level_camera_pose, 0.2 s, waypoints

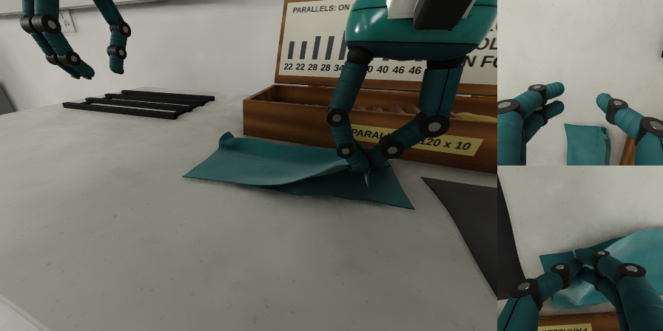R 120 94 188, -3 100 1, -93 -3 38, 0, tips 0 -8 145, 12 4 147, -12 5 146. L -211 20 321, 0 100 1, 37 -1 93, 35, tips 0 27 146, 12 -26 147, -12 -26 146. Base. Head 22 30. Camera 155, 0 50 87, 100 0 0
R530524297497600501407497538000t500500500i500500500m500500500 L447505330500600501537499593035t500500500i500500500m500500500 B500500500 E500500

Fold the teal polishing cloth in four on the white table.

R532523299t500508497i500495498m500495498 L447505330500600501537499593036
